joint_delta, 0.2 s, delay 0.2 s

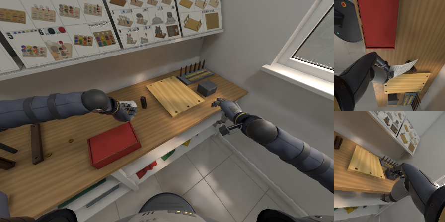R joints 11 65 -23 137 17 -55 54, 495 -242 1049, 46 8 -88, 87 15 47, 70, tips 15 5 125, 21 89 125, 4 89 125, -12 90 121, -27 89 109. L joints 92 59 -99 128 61 -65 -123, 527 191 1061, 88 -29 -38, 36 -12 93, 0, tips 16 -40 124, 22 -50 126, 4 -51 125, -13 -47 121, -28 -49 109. Torso joints 762. Base. Head 0 48. Camera 129 1 1472, 67 0 -74, 0 -100 0

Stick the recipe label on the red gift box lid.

R498502502501499502502501t500501500i500500500m500500500r500500500l499502499 L500499500501499499502500t501488496i499505498m501504498l500500500 B469496632 E501500
